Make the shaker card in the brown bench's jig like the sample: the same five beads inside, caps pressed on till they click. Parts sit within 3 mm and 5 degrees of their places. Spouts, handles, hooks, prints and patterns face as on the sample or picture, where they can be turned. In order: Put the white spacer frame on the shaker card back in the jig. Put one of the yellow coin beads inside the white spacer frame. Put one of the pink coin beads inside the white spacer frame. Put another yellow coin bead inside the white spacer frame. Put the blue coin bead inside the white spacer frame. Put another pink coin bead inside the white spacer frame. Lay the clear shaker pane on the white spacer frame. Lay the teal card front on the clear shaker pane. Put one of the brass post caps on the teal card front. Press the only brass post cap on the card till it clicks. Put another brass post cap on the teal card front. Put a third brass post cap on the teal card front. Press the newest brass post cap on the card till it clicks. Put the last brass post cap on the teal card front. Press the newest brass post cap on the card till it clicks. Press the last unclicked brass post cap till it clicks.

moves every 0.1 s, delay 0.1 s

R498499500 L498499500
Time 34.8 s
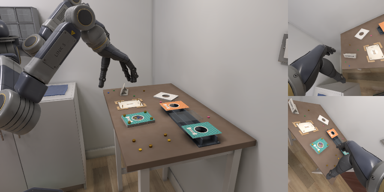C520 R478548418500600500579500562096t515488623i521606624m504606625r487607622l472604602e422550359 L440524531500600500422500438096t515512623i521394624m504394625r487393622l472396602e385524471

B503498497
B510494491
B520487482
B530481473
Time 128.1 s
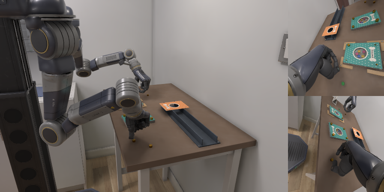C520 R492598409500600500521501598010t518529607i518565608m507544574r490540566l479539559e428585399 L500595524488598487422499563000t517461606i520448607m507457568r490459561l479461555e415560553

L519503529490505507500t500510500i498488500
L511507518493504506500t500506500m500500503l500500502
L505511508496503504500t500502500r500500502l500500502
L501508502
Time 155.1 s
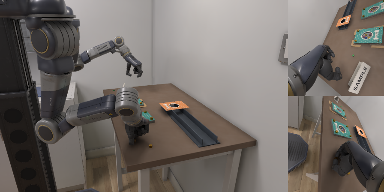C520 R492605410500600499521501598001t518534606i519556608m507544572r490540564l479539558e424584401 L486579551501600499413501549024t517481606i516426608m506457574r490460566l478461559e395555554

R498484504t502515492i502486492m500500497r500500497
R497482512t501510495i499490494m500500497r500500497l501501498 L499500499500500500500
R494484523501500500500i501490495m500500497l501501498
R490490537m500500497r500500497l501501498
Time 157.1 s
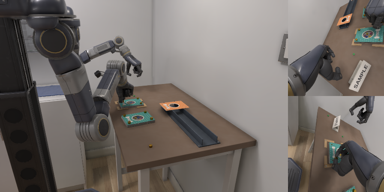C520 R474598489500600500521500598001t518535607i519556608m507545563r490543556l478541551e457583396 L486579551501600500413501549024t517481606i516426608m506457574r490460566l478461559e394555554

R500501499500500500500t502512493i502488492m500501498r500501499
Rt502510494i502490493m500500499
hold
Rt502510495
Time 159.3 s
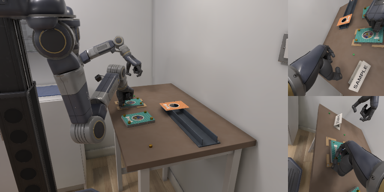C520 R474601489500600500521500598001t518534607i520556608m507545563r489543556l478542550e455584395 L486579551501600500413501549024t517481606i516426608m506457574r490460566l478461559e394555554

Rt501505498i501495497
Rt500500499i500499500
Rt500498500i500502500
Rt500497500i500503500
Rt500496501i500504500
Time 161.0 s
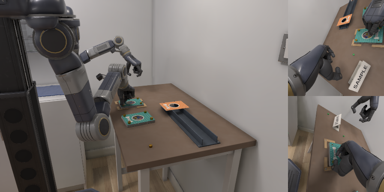C520 R475601492500600500521499598004t517533604i518562608m506543574r490540566l479540558e458583397 L486578551501600500413501549024t517481606i516426608m506457574r490460566l478461559e394555554

R500515499t501498503l500499501
R500516500
R500515500t501496506
R499510500t501496507
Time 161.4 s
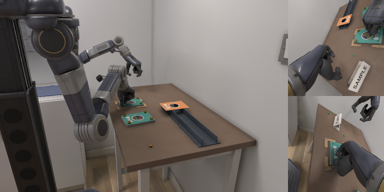C520 R475602492500600501521499598003t517535601i518562608m506543574r490540566l479539559e457583397 L486579550501600500413501549024t517481606i516426608m506457574r490460566l478461559e394555554

R499504501t501495508
R499497501t502494509
R498490500t502494508 L500499500
R497489499t501494506
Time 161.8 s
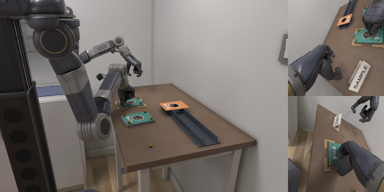C520 R475600493500600499521501598007t518531609i518562608m506543574r490540566l479539559e460583398 L486579551501600500413501549024t517481606i516426608m506457574r490460566l478461559e394555554

R497493498t500498502
R499497498t499502497
Rt499504496
hold
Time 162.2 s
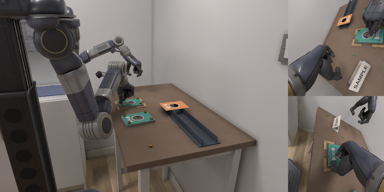C520 R475598492500600500521500598007t518530608i518562608m506543574r490540566l479539559e460582399 L486579551501600500413501549024t517481606i516426608m506457574r490460566l478461559e394555554

hold
R500492498t500498499i500502499
R500485496
R503485487
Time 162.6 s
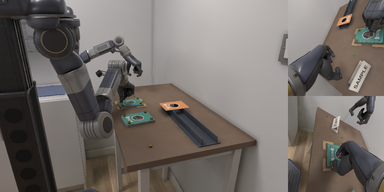C520 R475595492500600500521500598008t518530606i518563607m506544574r490540566l479539559e462582399 L486579551501600500413501549024t517481606i516426608m506457574r490460566l478461559e394555554

R507489477
R512495465
R516499455
R518501449
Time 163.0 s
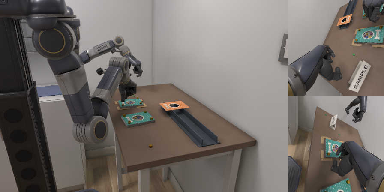C520 R480592478500600500521500598009t518529606i518564607m506544574r490540566l479539559e452584393 L486579551501600500413501549024t517481606i516426608m506457574r490460566l478461559e394555554

R518501448
R518502449
R519502449
R519502448
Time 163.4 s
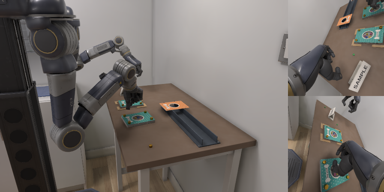C520 R488593455500600501521499598009t518529606i518564607m506544574r490540566l479539559e435585392 L486579551501600500413501549024t517481606i516426608m506457574r490460566l478461559e394555554

R519502447
R519501447
R519501448
R519502448499500500500
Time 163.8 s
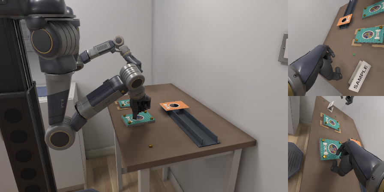C520 R496594433500600501521499598009t518529606i518564607m506544574r490540566l479539559e433585394 L486579551501600500413501549024t517481606i516426608m506457574r490460566l478461559e394555554

R519502448
R518502448
R518502450
R515502457
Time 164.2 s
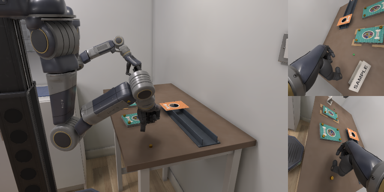C520 R504595410500600501521500598009t518529606i518564607m506544574r490540566l479539559e441585392 L486579551501600500413501549024t517481606i516426608m506457574r490460566l478461559e394555554

R511503466e513499486
R506508480
R502512491
R500508498
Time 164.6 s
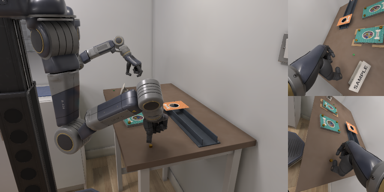C520 R508598400499600500521500598009t518529606i518564607m506544574r490540566l479539559e444585389 L486579551501600500413501549024t517481606i516426608m506457574r490460566l478461559e394555554

hold
hold
hold
hold
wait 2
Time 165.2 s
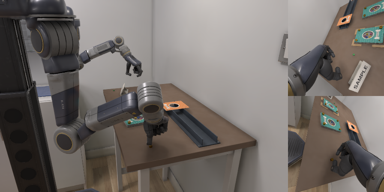C520 R508598400500600500521500598009t518529606i518564607m506544574r490540566l479539559e443585389 L486579551501600500413501549024t517481606i516426608m506457574r490460566l478461559e394555554

R500500500
hold
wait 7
R498506499
R497513499
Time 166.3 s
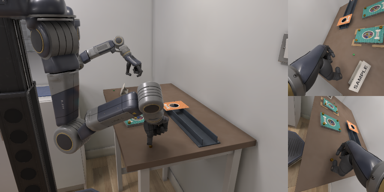C520 R508599401500600500521500598009t518529606i518564607m506544574r490540566l479539559e443585390 L486579551501600500413501549024t517481606i516426608m506457574r490460566l478461559e394555554

R498515499
R499513499
R499508499
hold
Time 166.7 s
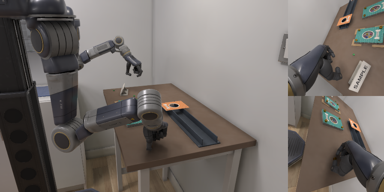C520 R507605401499600500521500598009t518529606i518564607m506544574r490540566l479539559e440586392 L486579551501600500413501549024t517481606i516426608m506457574r490460566l478461559e394555554

hold
Rt500504500i500496500
Rt500505500
Ri500496500
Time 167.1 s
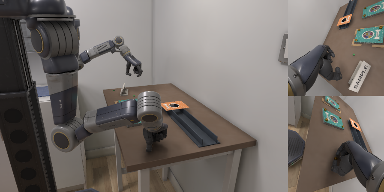C520 R507605401499600500521500598005t518532606i518562607m506544574r490540566l479539559e440586392 L486579551501600500413501549024t517481606i516426608m506457574r490460566l478461559e394555554

Ri500495500
Rt500502500
Ri501495500
Rt500501498i500497498
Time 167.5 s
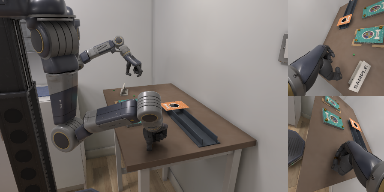C520 R507605401500600500521500598001t518535607i518558608m506543574r490540566l479539559e440585392 L486579551501600500413501549024t517481606i516426608m506457574r490460566l478461559e394555554

Rt501508494i502491494m500500497r500500498l500501498
Rt502515490i503485490r500500497l501500497
Rt502518490i503484490m500500497l501501497
R499499499t502514493i503486492m500500497r500500497l501501497
